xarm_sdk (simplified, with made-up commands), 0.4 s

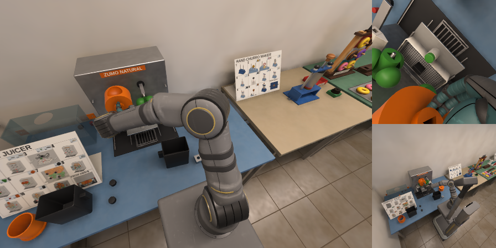R 547 235 336, 100 -3 1, 1 -1 -100, 32, tips 12 17 104, 17 61 105, 3 62 105. Base. Camera 12 132 785, 60 -23 -77, -36 -93 0
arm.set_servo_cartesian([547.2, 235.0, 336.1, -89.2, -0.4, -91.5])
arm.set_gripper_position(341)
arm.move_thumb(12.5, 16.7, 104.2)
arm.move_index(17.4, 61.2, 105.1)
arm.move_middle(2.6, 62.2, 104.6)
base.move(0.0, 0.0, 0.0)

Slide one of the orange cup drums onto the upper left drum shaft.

arm.set_servo_cartesian([592.2, 234.4, 337.3, -88.8, -0.3, -91.5])
arm.set_gripper_position(185)
arm.move_thumb(14.9, 41.4, 96.8)
arm.move_index(16.9, 44.5, 100.6)
arm.move_middle(3.6, 53.4, 102.4)
base.move(-0.1, 0.1, 0.0)
